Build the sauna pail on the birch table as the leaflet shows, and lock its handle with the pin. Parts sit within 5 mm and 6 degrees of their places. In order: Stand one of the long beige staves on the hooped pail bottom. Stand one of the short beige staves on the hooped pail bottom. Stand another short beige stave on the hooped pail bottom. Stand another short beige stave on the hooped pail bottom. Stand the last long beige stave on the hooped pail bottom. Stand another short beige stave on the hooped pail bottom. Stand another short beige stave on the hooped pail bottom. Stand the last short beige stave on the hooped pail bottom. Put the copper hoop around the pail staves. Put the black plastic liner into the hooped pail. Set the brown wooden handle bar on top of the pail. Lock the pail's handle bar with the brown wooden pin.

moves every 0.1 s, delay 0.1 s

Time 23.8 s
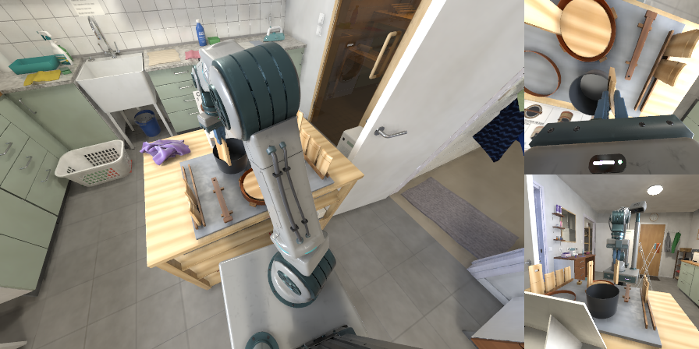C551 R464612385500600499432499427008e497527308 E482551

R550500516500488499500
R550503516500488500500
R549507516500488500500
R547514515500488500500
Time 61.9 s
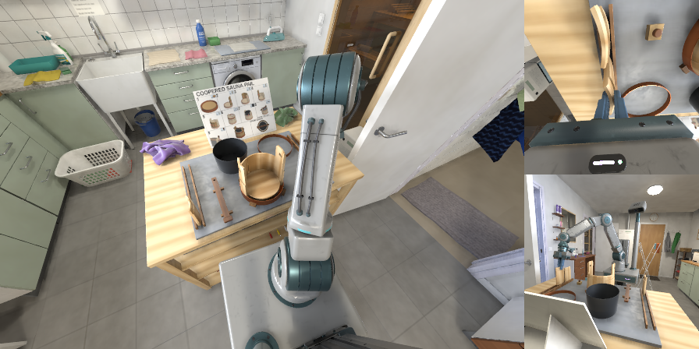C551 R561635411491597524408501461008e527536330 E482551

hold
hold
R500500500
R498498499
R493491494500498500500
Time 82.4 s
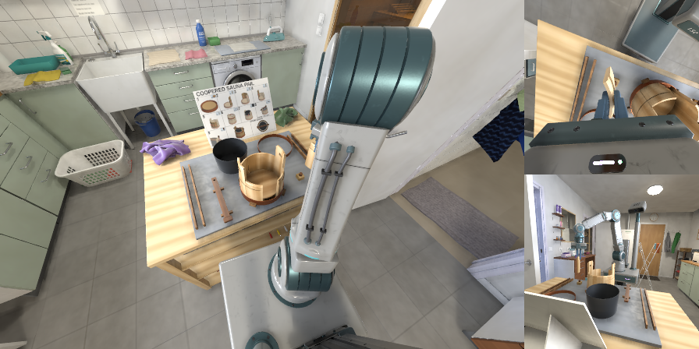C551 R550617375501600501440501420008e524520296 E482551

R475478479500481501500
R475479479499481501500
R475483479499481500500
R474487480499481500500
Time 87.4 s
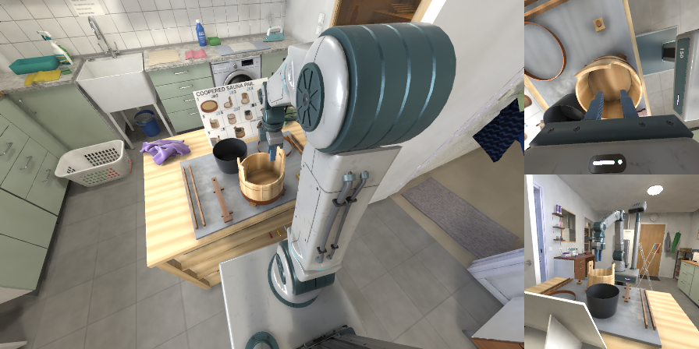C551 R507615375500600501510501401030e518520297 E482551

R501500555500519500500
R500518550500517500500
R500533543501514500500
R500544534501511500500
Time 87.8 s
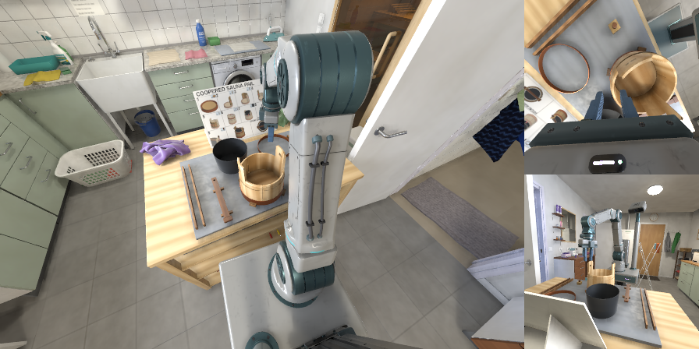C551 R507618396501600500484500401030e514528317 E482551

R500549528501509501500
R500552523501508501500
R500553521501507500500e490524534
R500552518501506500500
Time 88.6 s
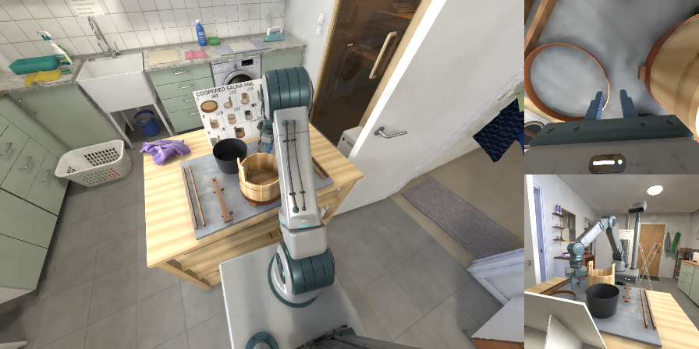C551 R507657414500600501464501407030e509547343 E482551

R500505501
hold
hold
hold
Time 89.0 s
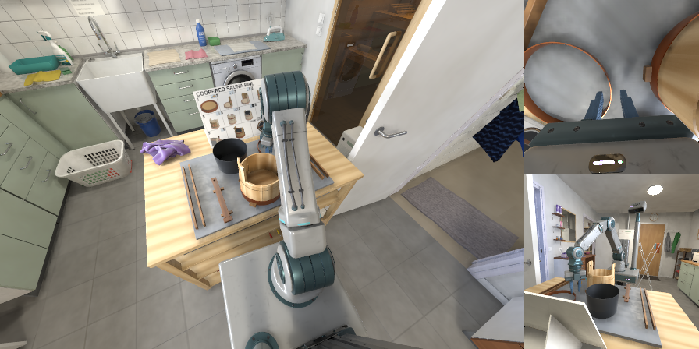C551 R507660415500600500463500407030e509548344 E482551

R501507500
R501513500
R501516500
R501514500
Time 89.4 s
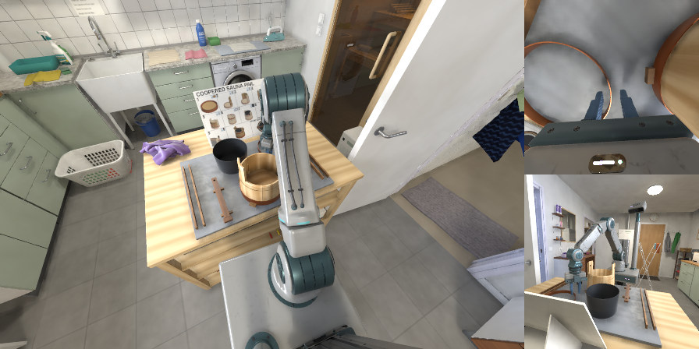C551 R508664415500600500463500407030e509550345 E482551

R501509500
hold
hold
R500500500501500500470
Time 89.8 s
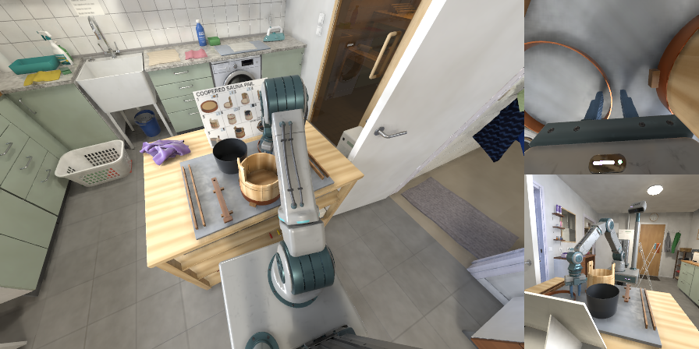C551 R508666415500600500463500407030e509551347 E482551

hold
hold
hold
R500498500
R500490500
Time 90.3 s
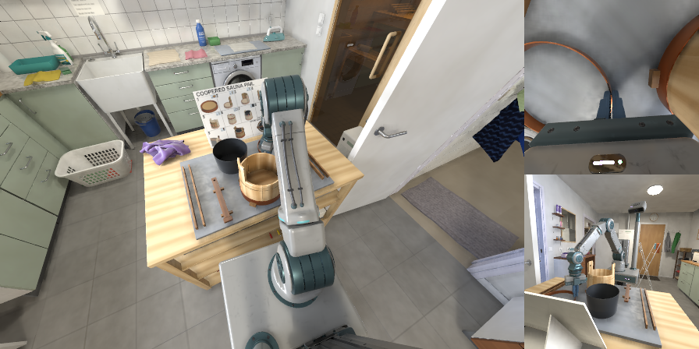C551 R508667415500600501463501407003e509551346 E482551

R500482500
R500480500
R500483500
R500489500
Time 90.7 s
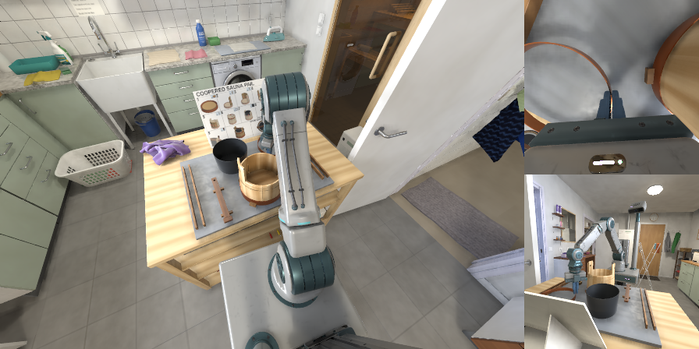C551 R508659415500600501463501407003e510547343 E482551

hold
hold
hold
hold
R499488496
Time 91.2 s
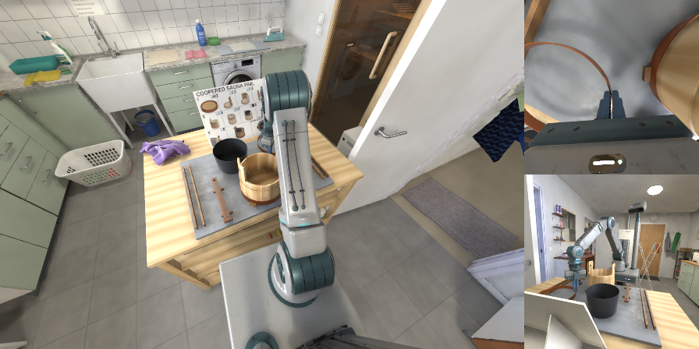C551 R508658414500600501463501407003e510547343 E482551

R498476492
R496463486
R495456481
R494452479
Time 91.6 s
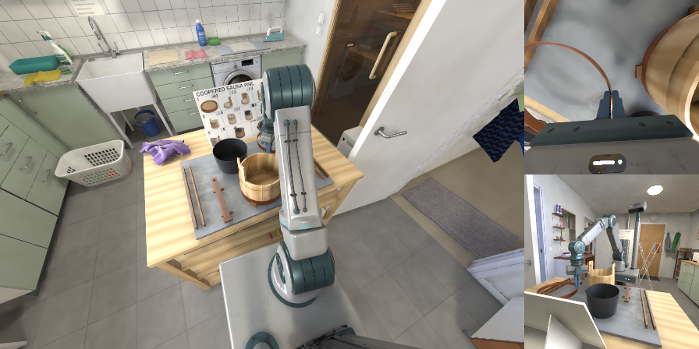C551 R507647410500600501463501407003e510539334 E482551

R494452477
R494452476
R494453475
R492455473
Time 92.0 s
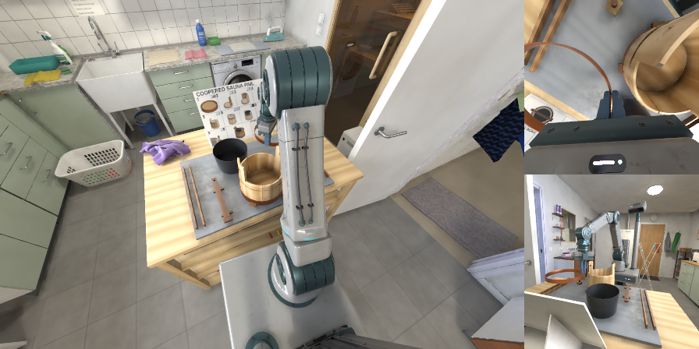C551 R504627401500600501463501407003e512529318 E482551

R491460469
R489470461
R488480455501500499500
R487490451
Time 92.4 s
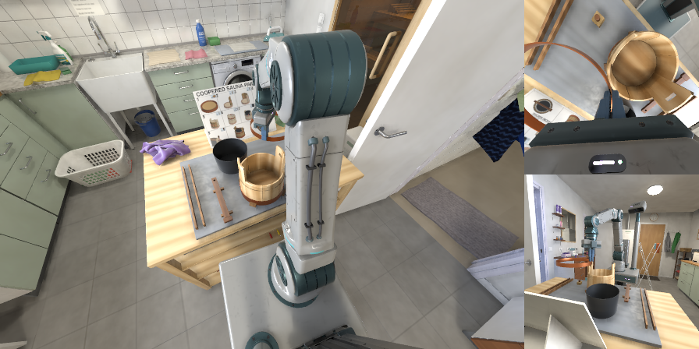C551 R500612386500600501463501407003e514522301 E482551

R486496449
R486499449
R486499450
R488499453
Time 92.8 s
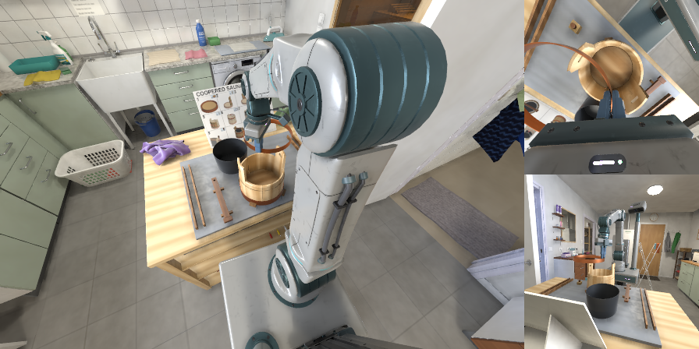C551 R493611365500600502463502407003e519518283 E482551

R489499459
R491499469
R494499480
R497500490
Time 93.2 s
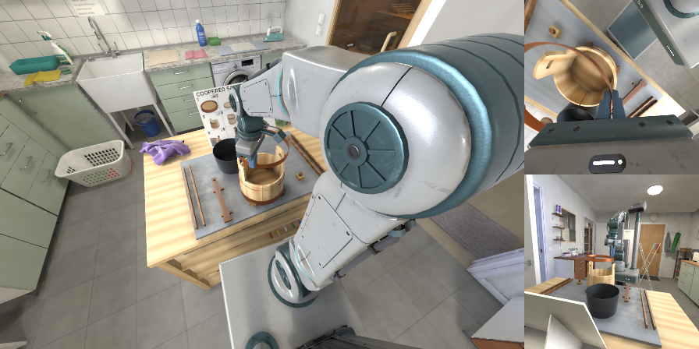C551 R489610349500600502463502407003e523518273 E482551

hold
hold
hold
hold
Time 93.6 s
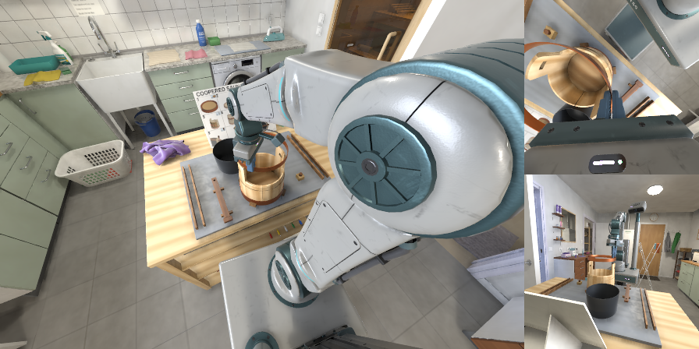C551 R488610347500600501463501407003e523518273 E482551

R501505500500500501500
R501510500
R500513501
R500512501500501500500
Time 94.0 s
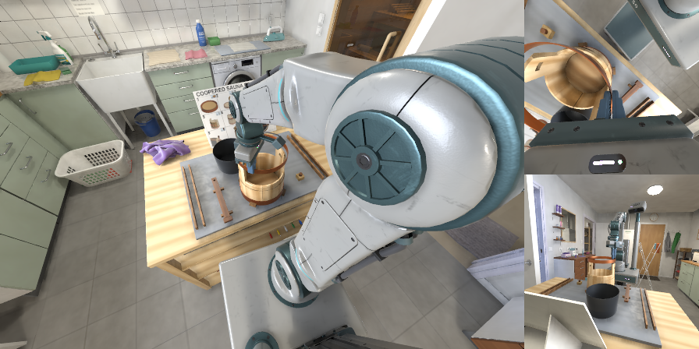C551 R488614348499600501463500407003e522518274 E482551

R500514500
R500516500
R500522500
R500527500
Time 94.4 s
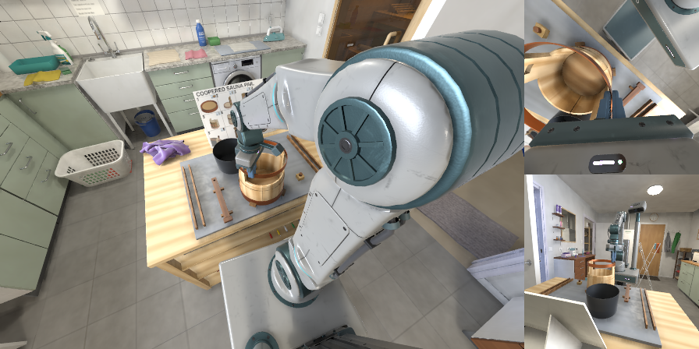C551 R488622348499600500463500407003e520518278 E482551

R500526500
R500520500
R500515500
R501512500
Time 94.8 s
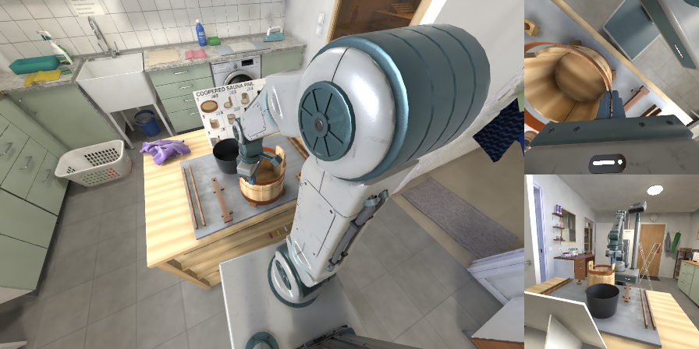C551 R488631348499600500463500407003e518518284 E482551

R500510500
R500509500
R500506499
hold
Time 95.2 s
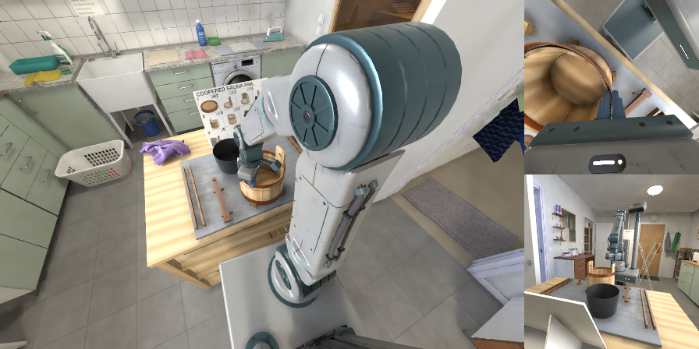C551 R488635347499600500463500407003e517519286 E482551

hold
R501500500500500500515
R500499501500500500511
hold
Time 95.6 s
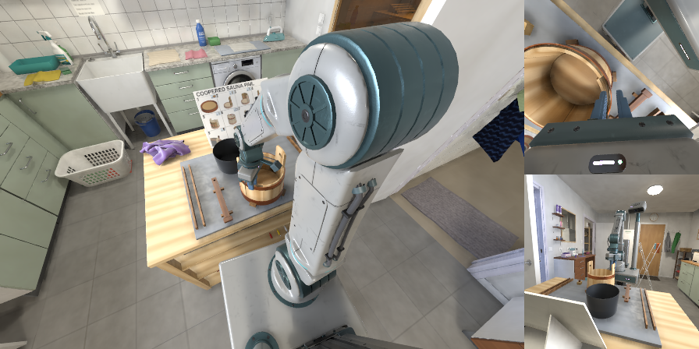C551 R488635348499600500463500407014e517519286 E482551

R500500500
hold
hold
hold
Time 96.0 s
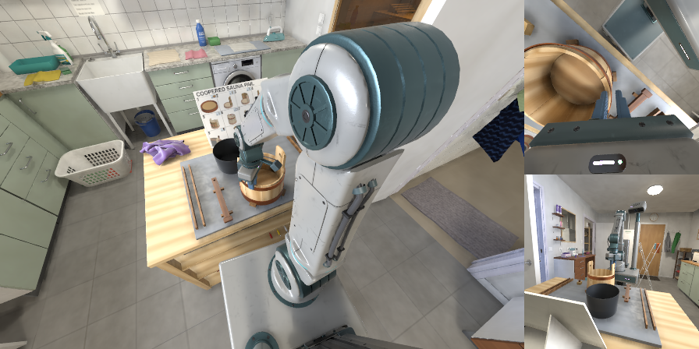C551 R488635348499600500463500407014e517519286 E482551

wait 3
R500487501500500500516
R498473502
R495461505500501500500
R490457510500502500500
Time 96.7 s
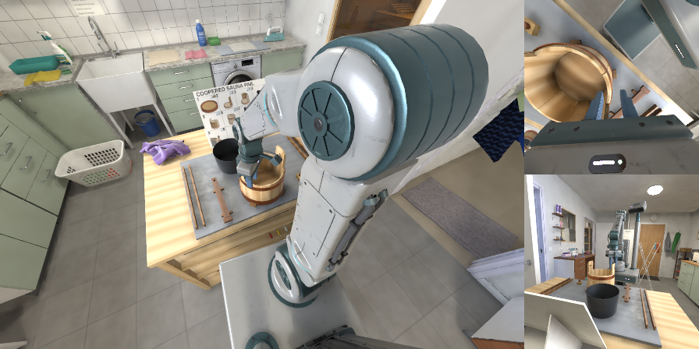C551 R487625349499600500462500407030e519518281 E482551

R481463520501503500500
R473474529501505499500
R467487535501506499500
R465497537501506499500
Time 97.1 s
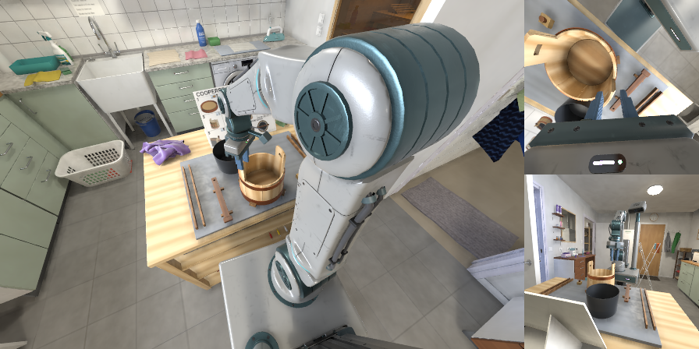C551 R477613360500600502456501410030e515519287 E482551

R465507536502506499500
R466514536502506500500
R468523533501506500500e471515536
R471529530501505500500
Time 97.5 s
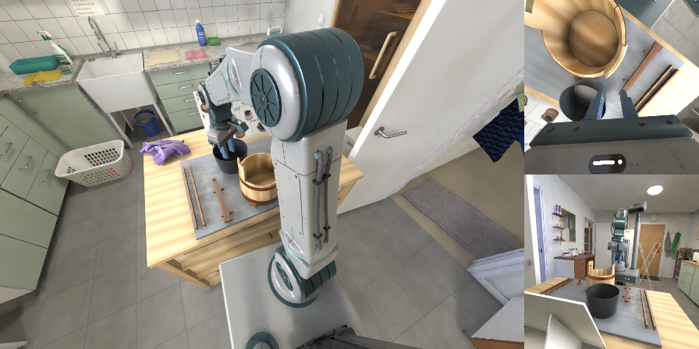C551 R463619375501600503448503414030e504524304 E482551

R473534528502504499500
R475535527502505500500
R477533525502504500500
R479528522501503500500
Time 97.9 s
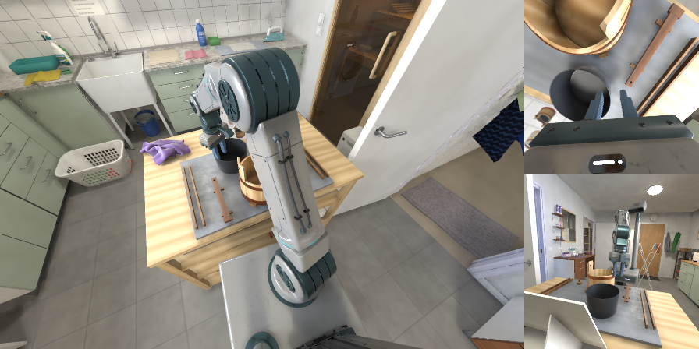C551 R452633386503600504443505418030e493533318 E482551

R484521516501503500500
R490514511
R496507505501501500500
hold
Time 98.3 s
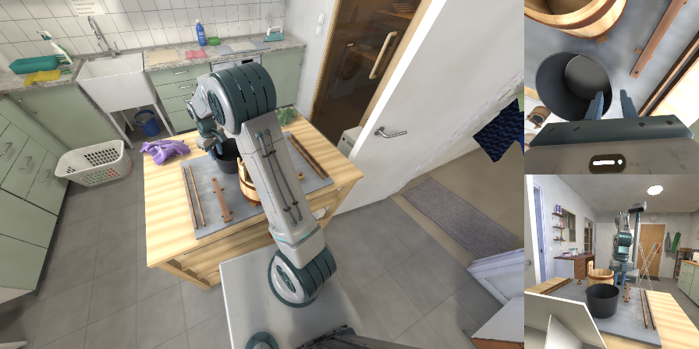C551 R448639391503600505440506420030e488538323 E482551

hold
R500499500
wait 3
R500506499
R500512499
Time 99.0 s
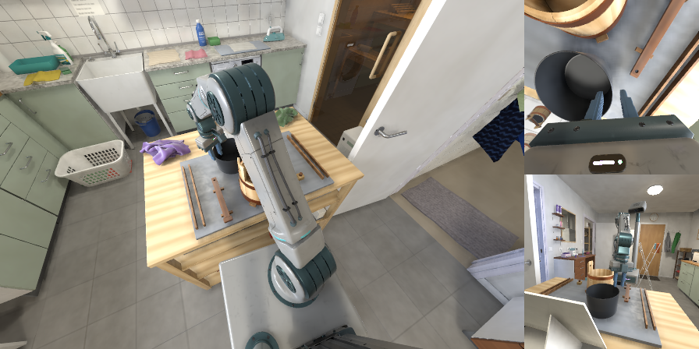C551 R447639391503600505440506420030e488538324 E482551

R500515499
R500512500
R501507500
hold
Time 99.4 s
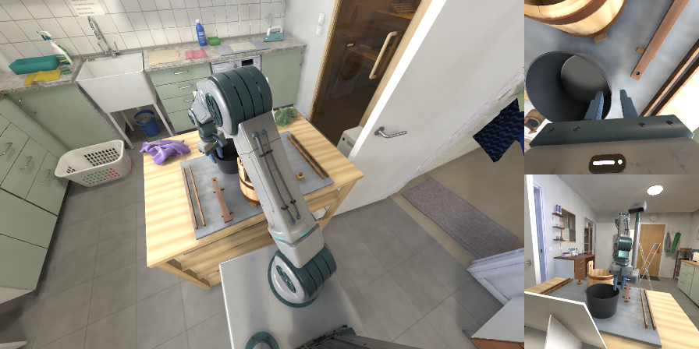C551 R448645391503600505440506420030e487540325 E482551

hold
R500500500500500500470
hold
hold
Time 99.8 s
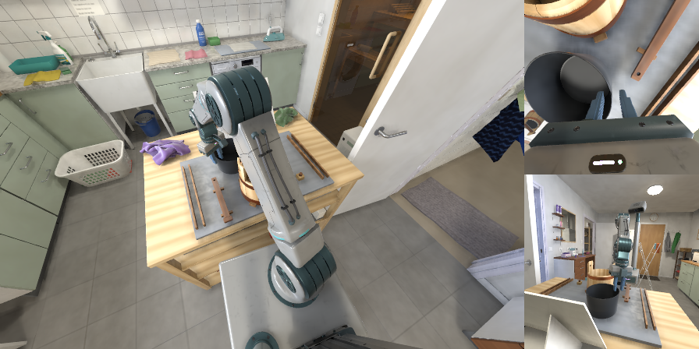C551 R448645391503600505440506420003e487540325 E482551

hold
R500498500
R500491500
R500482500
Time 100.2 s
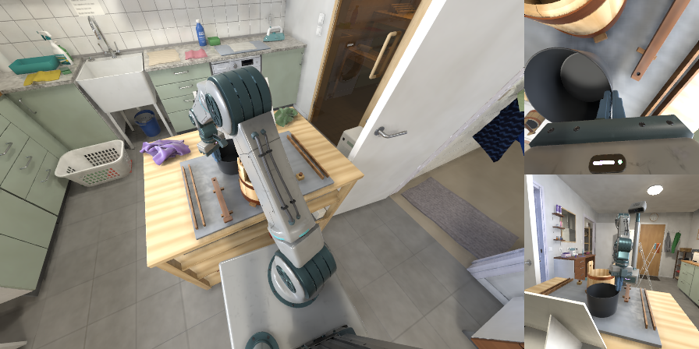C551 R448644391503600505440506420002e487539325 E482551

R501480500
R500483500
R500490500
hold
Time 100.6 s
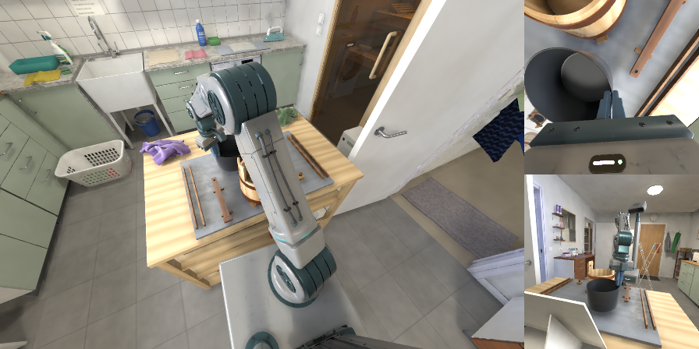C551 R448637391503600505440506420002e489537323 E482551

hold
hold
R502488498
R504475497
R506461495501499500500
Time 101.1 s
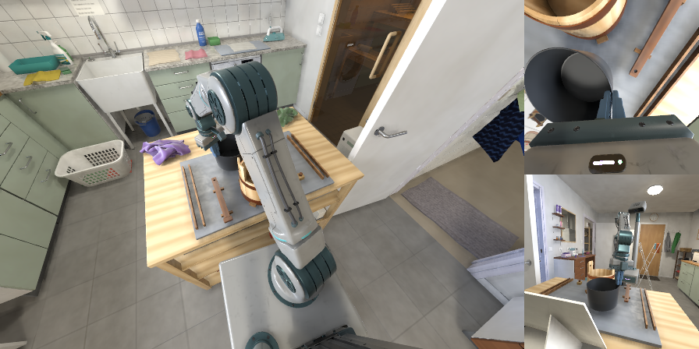C551 R448634390503600505440506420002e491535320 E482551

R507454494
R509449492500498500500
R511449490500497500500
R515452486501497500500
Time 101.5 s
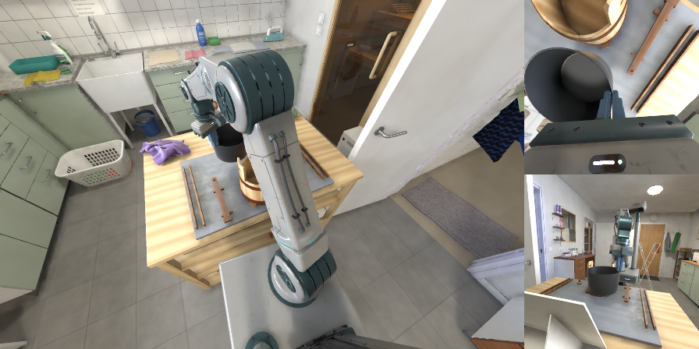C551 R451614388503600505442506418002e497529312 E482551

R520455482501497499500
R525459478500496499500
R529465475500495500500
R532474471500494500500
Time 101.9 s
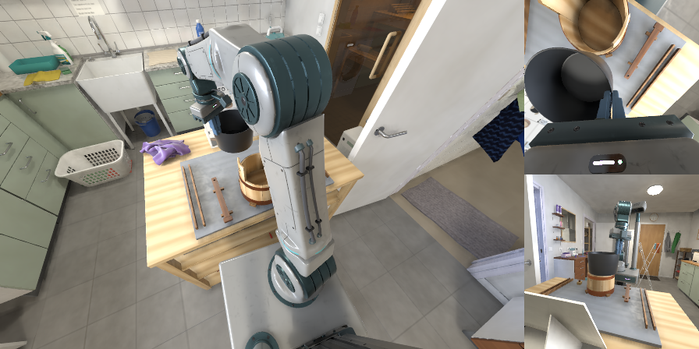C551 R460596379502600506447507416002e506522300 E482551

R536483467500494500500
R538491465500493500500
R539497465501493500500
R537500467501494500500
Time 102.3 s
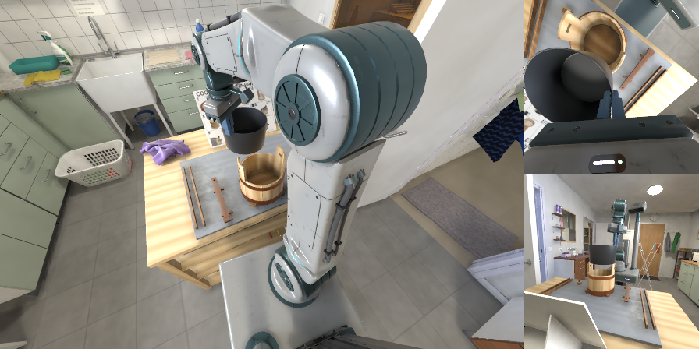C551 R475590365501600507455507411002e518518282 E482551

R533502470500494500500
R526503477500495499500
R518503484500497499500
R509502492
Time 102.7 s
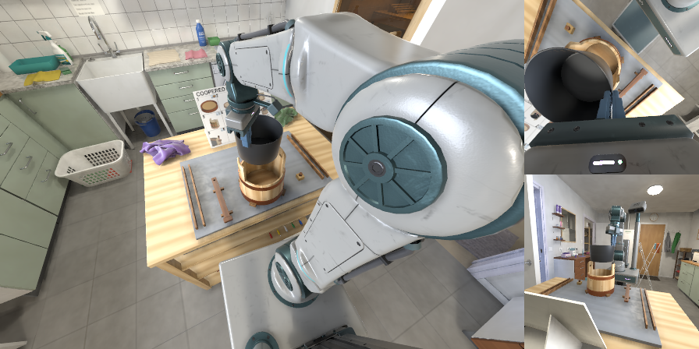C551 R488591353500600508463507407002e525518270 E482551

hold
R500500500
hold
hold
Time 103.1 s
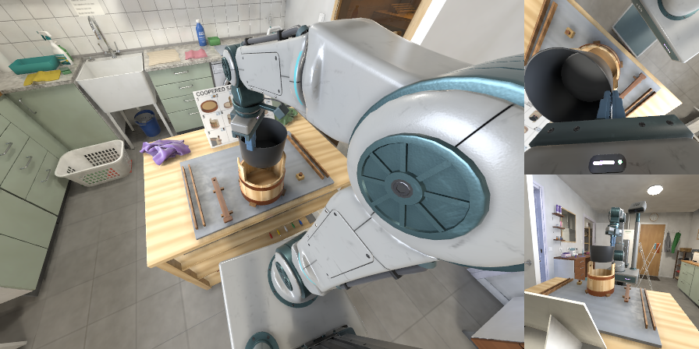C551 R489591352500600507463507407002e526518269 E482551

hold
hold
R500508501
R499519501500499499500
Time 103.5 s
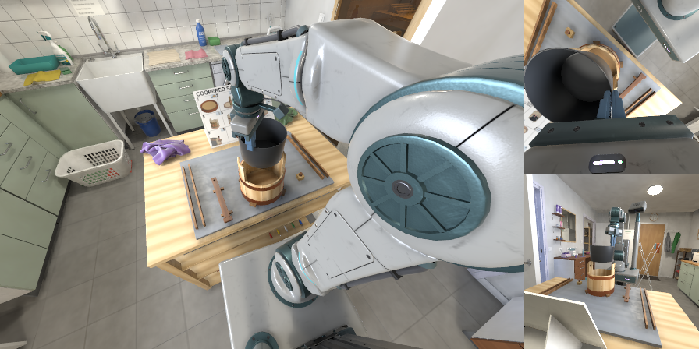C551 R489592352500600508463507407002e526518269 E482551

R499531501
R499538500500500499500
R500541499
R500542499
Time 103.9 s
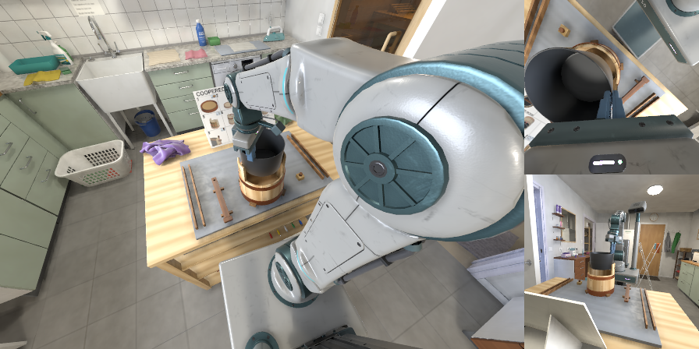C551 R488608352502600507463507407002e523518274 E482551

R500542500
R500540500
R500533500
R500526500
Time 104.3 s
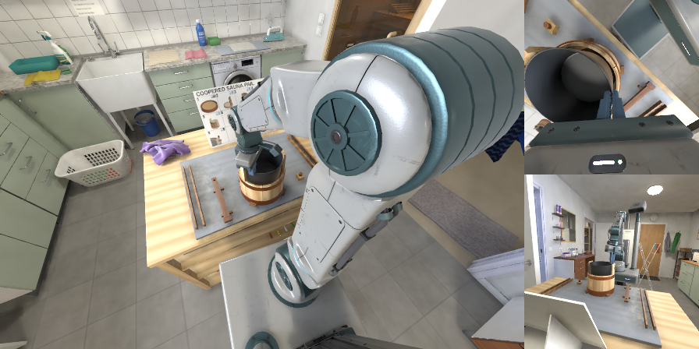C551 R488625352502600507463507407002e519518281 E482551

R500520500
R500517500
R500515500
R500513499
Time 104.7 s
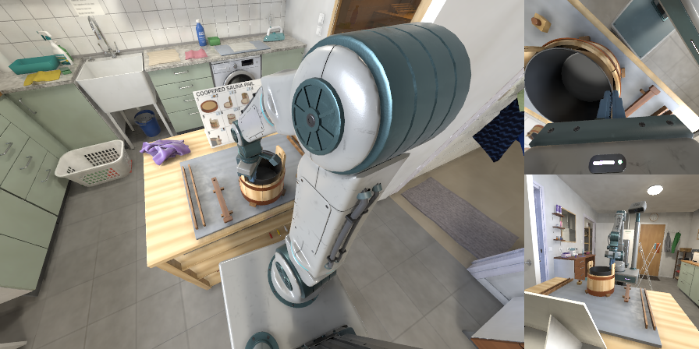C551 R488633352502600507463507407002e517519286 E482551

R500508499
hold
hold
R501499501500500500514
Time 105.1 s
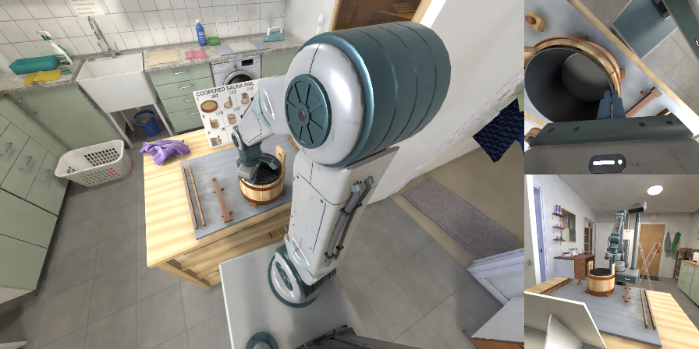C551 R488635352502600507463507407002e516519287 E482551

R501499501500500500511
R500499500
hold
hold
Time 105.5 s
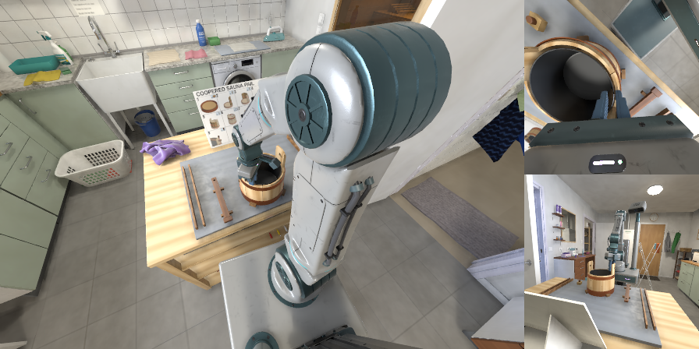C551 R488635352502600507463507407013e516519287 E482551

hold
hold
R499485499500501500540
R498469498500502500540
R493456494500506500540
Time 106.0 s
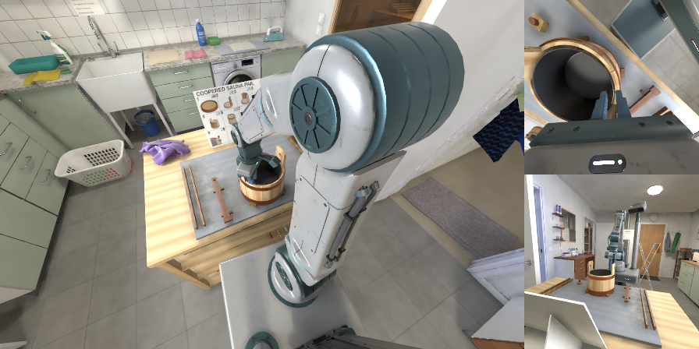C551 R488628352502600507462507408046e518518283 E482551

R488454490499511500512
R482466487498515500500
R478481484498518501500
R476495482498520501500
